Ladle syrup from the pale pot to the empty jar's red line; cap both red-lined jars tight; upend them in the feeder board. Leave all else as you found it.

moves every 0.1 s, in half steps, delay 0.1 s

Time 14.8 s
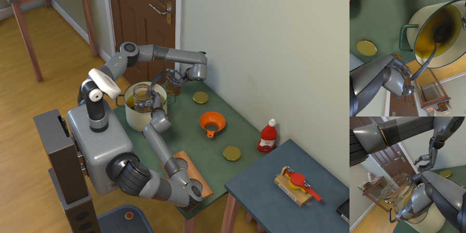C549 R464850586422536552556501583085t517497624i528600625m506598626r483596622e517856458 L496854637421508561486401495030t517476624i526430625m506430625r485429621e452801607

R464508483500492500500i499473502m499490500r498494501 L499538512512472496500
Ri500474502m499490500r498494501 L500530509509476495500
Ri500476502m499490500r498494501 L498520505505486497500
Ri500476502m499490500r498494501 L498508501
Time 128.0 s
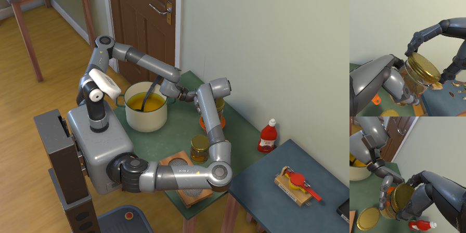C549 R545821556501600502513498599082t518498624i528596625m506597625r483592621e540797443 L546838561557536426422497438088t517504623i529397624m506402625r483404621e423797616

R497500499499586503500i498472500m499484500 Li500523504m499510500r498502500
R496502500501596502500 Li500523504m499510500r498504501
R498500501501600502500 Li500523504m499510500r498506501
R498500501501602502500 Li500523504m499510500r498506501
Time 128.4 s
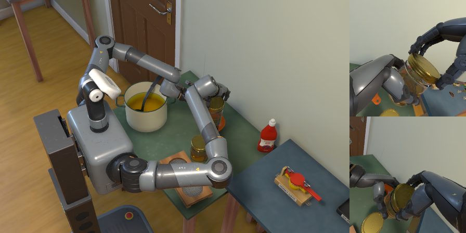C549 R545821556500600502566498575082t517498624i528596625m506597625r483592621e540794447 L546838561557536426421497438087t516504623i529397624m506402625r483403621e423797615

R498500501499602503500 Lt508449494i500523504m499510500r498506501
R499500498499602503500 Li500523504m499510500r498506501
R499500498501602502500 Li500522504m499510500r498506501
R497502499501600502500 Li500522504m499510500r498506501
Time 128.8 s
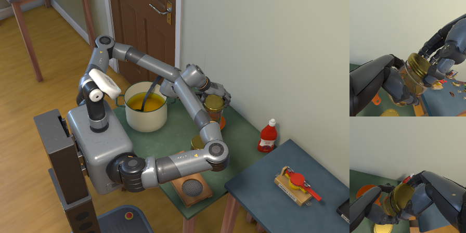C549 R545821556500600502600500509082t517498624i528596625m506597625r483592621e538792464 L546838561557536426421498438087t516504623i529397625m506402625r483403621e423797616

R497502499499600503500 Li500522504m499510500r498505501
R498500496498600501500i498472500m499483499 Lt510449494i500522504m499510500r498505501
R498498496500598500500t503541497i498472500m499483499 Li500522504m499510500r498506501
R498498496500588500500i498472500m499484499 Li500522504m499510500r498505501
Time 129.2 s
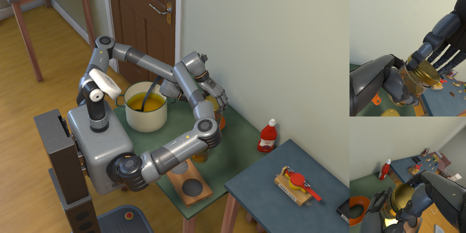C549 R545822556500600502579501439082t517498624i528596625m506597625r483592621e529778480 L546838561557536426421498438087t515504623i529397625m506402625r483403622e423798616

R498500496501566502500i498472500m499484500 Li500522504m499510500r498505500
R498500496503534501500 Lt510448494i500522504m499510500r497505500
Li500522504m499510500r497505500
R496500497500500500500 Li500522504m499510500r498506501
